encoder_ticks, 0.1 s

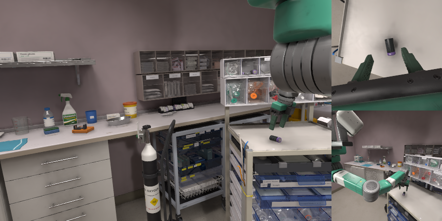R joints 2 73 -79 79 76 -82 -17, 467 408 1003, -1 27 -96, 100 2 -1, 64. Torso joints 212. Base. Camera -416 -222 1280, 43 89 -18, 89 -44 -6
2066,2882,1147,2943,2917,1113,1859,64,212,0,0,2048

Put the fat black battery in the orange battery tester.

2066,2881,1145,2938,2914,1118,1842,64,212,0,0,2048
